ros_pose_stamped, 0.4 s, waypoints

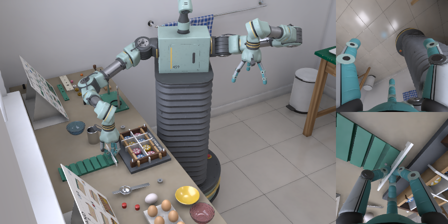R 512 -377 38, 0 0 -100, -43 90 0, 1, tips 0 -10 146, 5 5 146, -6 5 145. L 358 288 354, 0 0 -100, 34 -94 0, 142, tips 0 82 147, 71 -41 147, -71 -41 147. Base. Camera 1874 -145 1200, -83 3 -56, 4 100 -1
right_pose: {position: {x: 0.5118, y: -0.3765, z: 0.0380}, orientation: {x: -0.222, y: 0.975, z: -0.001, w: 0.002}}
right_gripper: {position: 0.0008}
right_thumb: {thumb_x: 0.0000, thumb_y: -0.0102, thumb_z: 0.1464}
right_index: {index_x: 0.0048, index_y: 0.0052, index_z: 0.1458}
right_middle: {middle_x: -0.0060, middle_y: 0.0051, middle_z: 0.1451}
left_pose: {position: {x: 0.3576, y: 0.2885, z: 0.3545}, orientation: {x: -0.985, y: -0.172, z: 0.001, w: 0.001}}
left_gripper: {position: 0.1421}
left_thumb: {thumb_x: 0.0000, thumb_y: 0.0820, thumb_z: 0.1466}
left_index: {index_x: 0.0711, index_y: -0.0410, index_z: 0.1465}
left_middle: {middle_x: -0.0711, middle_y: -0.0410, middle_z: 0.1465}
base: {forward: 0.0000, left: 0.0000, turn_left: 0.000}

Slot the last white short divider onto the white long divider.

right_pose: {position: {x: 0.5093, y: -0.3563, z: 0.0915}, orientation: {x: -0.325, y: 0.946, z: -0.001, w: 0.002}}
right_gripper: {position: 0.0134}
right_thumb: {thumb_x: 0.0000, thumb_y: 0.0088, thumb_z: 0.1349}
right_index: {index_x: -0.0161, index_y: -0.0089, index_z: 0.1288}
right_middle: {middle_x: 0.0144, middle_y: -0.0086, middle_z: 0.1290}
left_pose: {position: {x: 0.3577, y: 0.2884, z: 0.3545}, orientation: {x: -0.985, y: -0.173, z: 0.001, w: 0.001}}
base: {forward: -0.0002, left: -0.0001, turn_left: 0.000}
